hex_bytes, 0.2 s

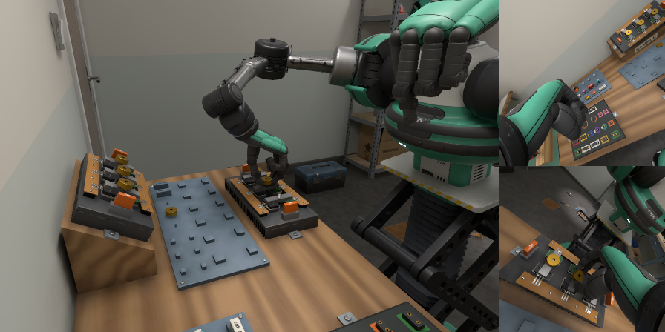R 39 314 695, 1 100 0, 91 -1 40, 19, tips 14 29 124, 24 65 125, 7 62 125, -10 40 64, -21 39 58. L 181 82 355, 0 100 0, 93 0 38, 0, tips 21 -44 81, 17 -48 125, 6 -43 74, -10 -40 66, -22 -38 60. Base. Camera 387, 0 38 93, 100 0 0

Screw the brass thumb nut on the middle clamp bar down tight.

8037FB8027FA7EDD9BF4480280E7FA7FE7F27F88008008008017FF7EA80B8077E9800800800800800800FFF800800800800800800800800800800800800800800800800800800
